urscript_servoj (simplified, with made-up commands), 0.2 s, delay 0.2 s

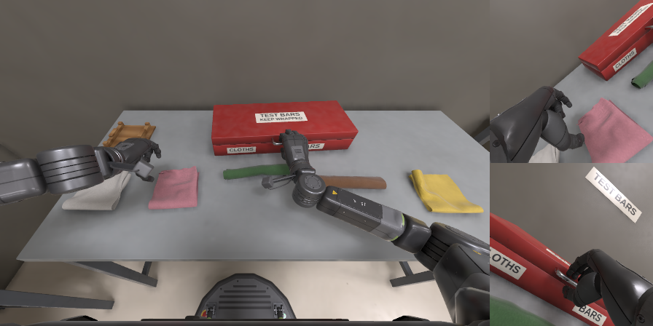R joints 39 41 -65 114 -34 -60 85, 544 -133 943, 76 5 -65, 65 4 76, 20, tips 15 30 124, 21 64 125, 4 66 125, -12 65 122, -28 67 110. L joints 108 77 -115 139 38 -60 75, 409 259 991, 21 -2 -98, -98 6 -21, 40, tips 15 -9 124, 15 -84 125, 6 -44 74, -10 -40 66, -21 -39 59. Torso joints 311. Base. Head 0 49. Camera 82 1 1398, 64 0 -77, 0 -100 0
right: servoj([0.6728, 0.7239, -1.1353, 1.9975, -0.6018, -1.0422, 1.4903])
right: rq_move(201)
right: set_thumb([0.015, 0.030, 0.124])
right: set_index([0.021, 0.064, 0.125])
right: set_middle([0.004, 0.066, 0.125])
right: set_ring([-0.012, 0.065, 0.122])
right: set_little([-0.028, 0.067, 0.110])
left: servoj([1.8786, 1.3393, -2.0058, 2.4298, 0.6587, -1.0538, 1.3100])
left: rq_move(150)
left: set_thumb([0.015, -0.009, 0.124])
left: set_index([0.015, -0.084, 0.125])
left: set_middle([0.006, -0.044, 0.074])
left: set_ring([-0.010, -0.040, 0.066])
left: set_little([-0.021, -0.039, 0.059])
set_torso([0.311])
set_base([0.000, 0.000, 0.0000])
set_head([0.0002, 0.8490])

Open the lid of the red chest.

right: servoj([0.6740, 0.7106, -1.1329, 1.9639, -0.6106, -1.0215, 1.5007])
right: rq_move(223)
right: set_thumb([0.015, 0.033, 0.124])
right: set_index([0.021, 0.059, 0.125])
right: set_middle([0.004, 0.060, 0.125])
right: set_ring([-0.012, 0.059, 0.122])
right: set_little([-0.028, 0.061, 0.110])
left: rq_move(149)
left: set_middle([0.006, -0.043, 0.074])
left: set_ring([-0.010, -0.040, 0.065])
set_base([0.000, 0.000, 0.0001])
